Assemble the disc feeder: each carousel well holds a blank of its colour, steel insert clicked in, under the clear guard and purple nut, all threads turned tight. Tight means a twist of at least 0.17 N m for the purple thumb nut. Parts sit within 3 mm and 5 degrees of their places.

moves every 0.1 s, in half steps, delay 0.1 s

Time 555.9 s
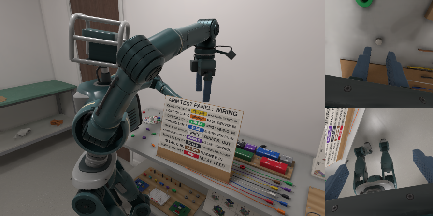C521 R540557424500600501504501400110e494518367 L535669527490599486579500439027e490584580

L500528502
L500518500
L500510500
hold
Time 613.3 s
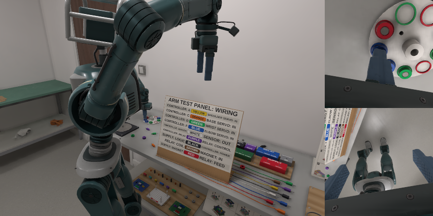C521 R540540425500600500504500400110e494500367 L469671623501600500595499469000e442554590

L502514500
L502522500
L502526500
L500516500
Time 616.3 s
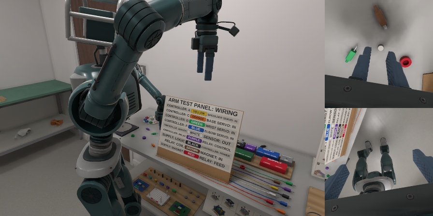C521 R540540425500600500504500400110e494500367 L504667559500600500553500415027e454566590

hold
hold
hold
L498518498
L496536496
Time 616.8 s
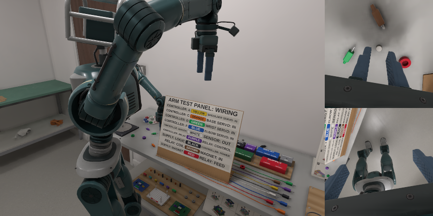C521 R540540425500600500504500400110e494500367 L505667559500600500553500415027e454567590

L496538496
L498530498
L500518500
L502510500500500498473
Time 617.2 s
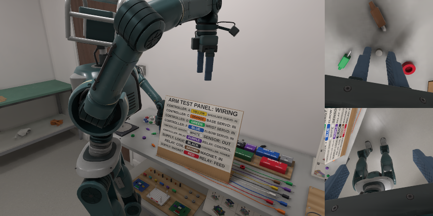C521 R540540425500600500504500400110e494500367 L504674558500600500553500415027e456571590

hold
hold
hold
hold
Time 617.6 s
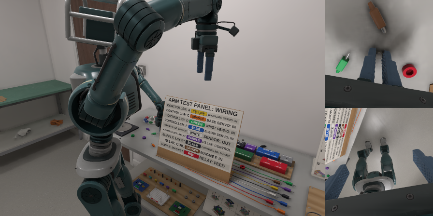C521 R540540425500600500504500400110e494500367 L504676558501600500553500415012e457571589

hold
L500496500
L500480500
L500462496500502500500
L505444478500514500500
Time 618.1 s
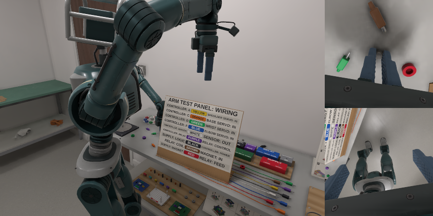C521 R540540425500600500504500400110e494500367 L504674558501600500553500415012e456570590

L510438454500530502500
L514464436500542502500
L514498432500544500500
L510520452500532500500e534536491
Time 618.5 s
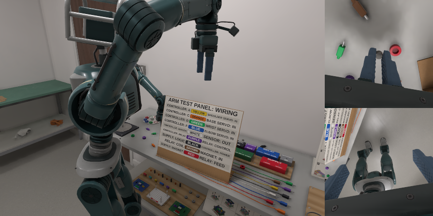C521 R540540424500600500504500400110e494500367 L506663550500600500535500406012e456569590

L505524474500516500500
L504516490
hold
L498502500500500500500
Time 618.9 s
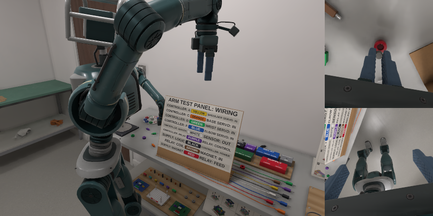C521 R540540425500600500504500400110e494500367 L507667543500600500521500402012e461575588

hold
L500502500
L504514498
L504526496
L502526498
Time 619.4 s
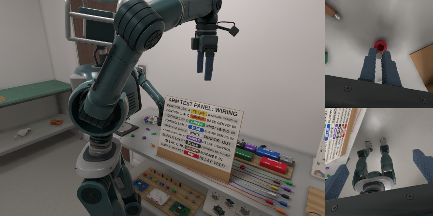C521 R540540425500600500504500400110e494500367 L508669543500600500521500402012e462575588

L500520500
L500514500
L500510500
L502508500
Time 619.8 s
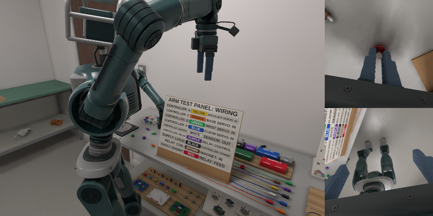C521 R540540425500600500504500400110e494500367 L508673543500600500521500402012e463578587

L500506500
L500504500
hold
hold
L500502500500500500520
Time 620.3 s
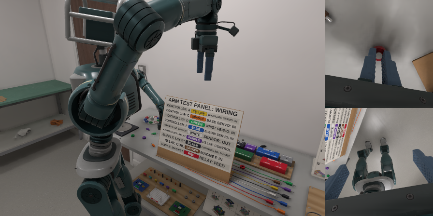C521 R540540424500600501504501400110e494500367 L508674543500600500521500402012e463579587

L500498500500500500524
hold
hold
hold
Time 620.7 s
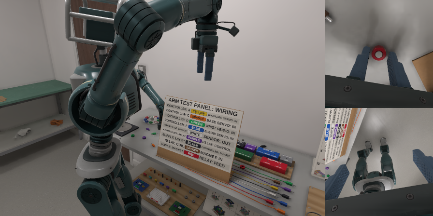C521 R540540425500600500504500400110e494501367 L508674542500600500521500402035e463579587

hold
L500504500
L500510500
L500510500
L500506500500500500465
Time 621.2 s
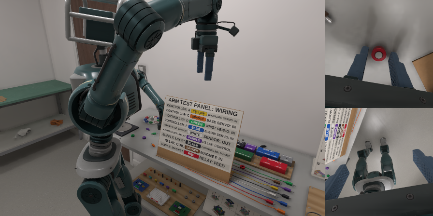C521 R540540425500600500504500400110e494500367 L508675542500600500521500402036e464579587

hold
hold
hold
L500496500
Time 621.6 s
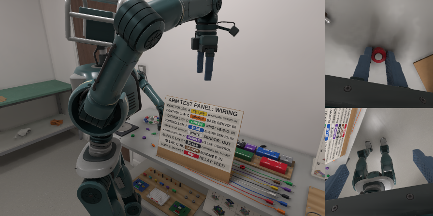C521 R540540425500600500504500400110e494500367 L508676543500600500521500402024e464579587

L498480500
L498460506
L493442536
L484434567
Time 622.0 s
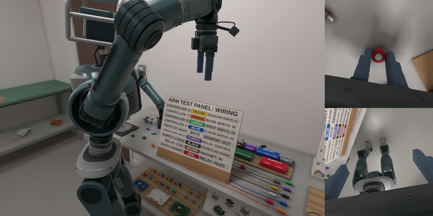C521 R540540425500600500504500400110e494500367 L508671543500600500521500402024e462577588

L477444591500502502500
L472462607
L472478617
L472490621500498500500
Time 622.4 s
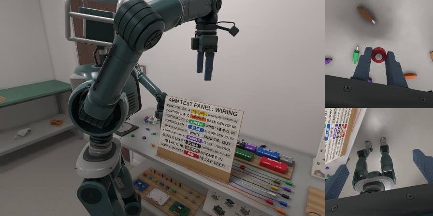C521 R540540425500600501504501400110e494500367 L503660561500600500520500402024e450561590

L470498619
L470506617
L470516617
L472526613
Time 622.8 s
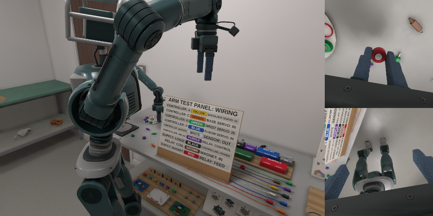C521 R540540425500600501504501400110e494500367 L497659586500600500521500402024e443552589

L476536605
L481544585
L488542556
L493534530
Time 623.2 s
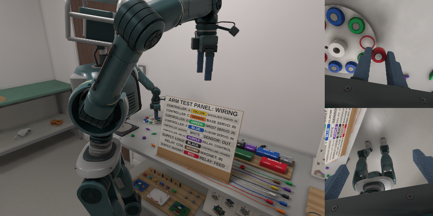C521 R540540425500600501504501400110e494500367 L492666608500600500521500402024e446555590

L498518510
hold
L500500500
hold
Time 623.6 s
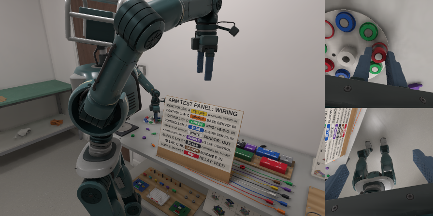C521 R540540425500600501504501400110e494500367 L491671612500600501521501402024e448558590

hold
L500508500
L500516498
L500516498
L502512500
L500508500
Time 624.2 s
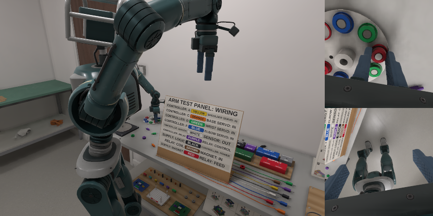C521 R540540425500600500504500400110e494500367 L491673612500600500521501402024e449560590

L500506500
hold
hold
hold
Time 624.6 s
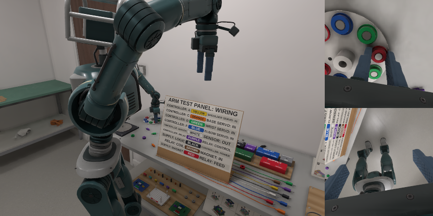C521 R540540424500600501504501400110e494500367 L491674612500600501521501402024e449561590

L500502500500500500510
L498500500500500500509
hold
L500498500
L500492500
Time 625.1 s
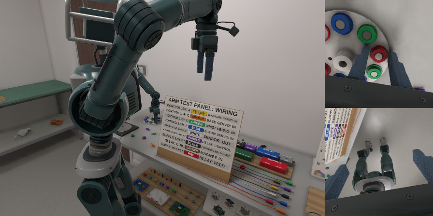C521 R540540425500600500504500400110e494501367 L491674612500600500521500402033e449560590

L500486500
L500486500
L502490500
hold
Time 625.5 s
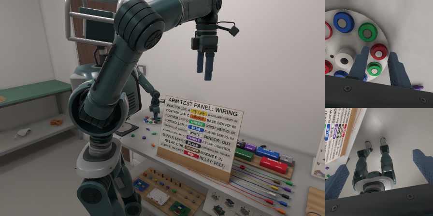C521 R540540425500600500504500400110e494500367 L491672612500600501521501402033e448559590

hold
L500500500500500500467
hold
hold
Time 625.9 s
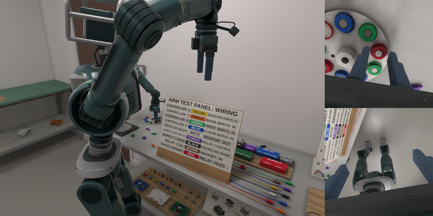C521 R540540425500600500504500400110e494500367 L491671612500600501521501402027e448559590

hold
hold
hold
L500502500
